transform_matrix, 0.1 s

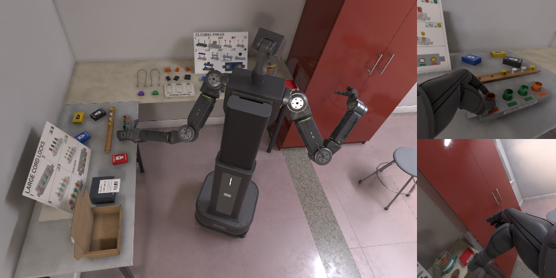R 345 -460 367, 66 68 -32, 72 -70 1, 81, tips 13 -10 103, 18 89 104, 3 90 105, -11 90 102, -24 88 86. L -126 703 33, 60 33 -73, 45 -89 -3, 3, tips 14 -27 104, 13 -49 106, 5 -37 57, -9 -35 51, -18 -34 46. Base. Camera -1031 -50 1309, 63 15 -77, 30 -95 6
right matrix: 0.218 0.715 0.664 0.345 0.235 -0.699 0.675 -0.460 0.947 0.008 -0.321 0.367; gripper: 0.081; thumb: 0.013 -0.010 0.103; index: 0.018 0.089 0.104; middle: 0.003 0.090 0.105; ring: -0.011 0.090 0.102; little: -0.024 0.088 0.086
left matrix: 0.666 0.450 0.595 -0.126 0.311 -0.893 0.327 0.703 0.678 -0.033 -0.734 0.033; gripper: 0.003; thumb: 0.014 -0.027 0.104; index: 0.013 -0.049 0.106; middle: 0.005 -0.037 0.057; ring: -0.009 -0.035 0.051; little: -0.018 -0.034 0.046
base: 0.000 0.000 0.000

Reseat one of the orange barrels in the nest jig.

right matrix: 0.220 0.715 0.664 0.345 0.236 -0.699 0.675 -0.460 0.947 0.008 -0.322 0.367
left matrix: 0.666 0.449 0.595 -0.127 0.311 -0.893 0.326 0.703 0.678 -0.032 -0.734 0.032; gripper: 0.000; thumb: 0.014 -0.028 0.104; index: 0.013 -0.048 0.106; middle: 0.005 -0.037 0.056; little: -0.018 -0.034 0.045
